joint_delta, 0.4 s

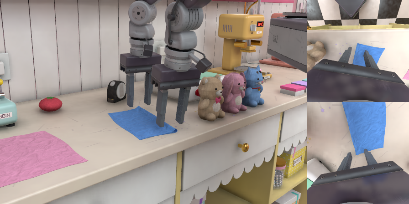R joints 22 63 87 -6 26 43, 468 -364 29, 4 -7 -100, 86 52 0, 46. L joints -51 67 76 3 26 -11, 372 -203 29, 9 -15 -98, 86 51 0, 46. Torso joints 765. Camera 376 617 313, 5 -96 -28, -100 -5 2

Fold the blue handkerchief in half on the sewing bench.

R493347644492507514530 L501346653501502499530
